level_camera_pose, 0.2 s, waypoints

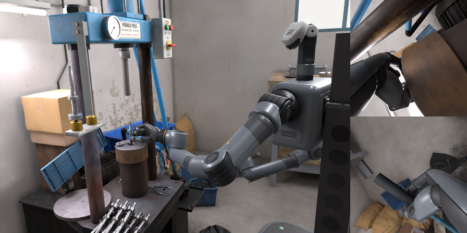R 323 656 1468, -18 0 98, 19 98 4, 17, tips 17 30 124, 25 63 125, 6 64 125, -14 64 121. L -212 379 1176, -96 2 -28, 28 21 -94, 0, tips 18 -39 108, 25 -62 108, 6 -44 66, -13 -42 58. Base. Camera 1168, -1 24 97, 100 4 0
R581664617482500598519598504017t500500500i500500500m500500500r500500500 L447595544404502472528521406000t500500500i500500500m500500500r500500500 B500500500

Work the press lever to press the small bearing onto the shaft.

R582670617482500598512599502006 Lt501497499i500504498
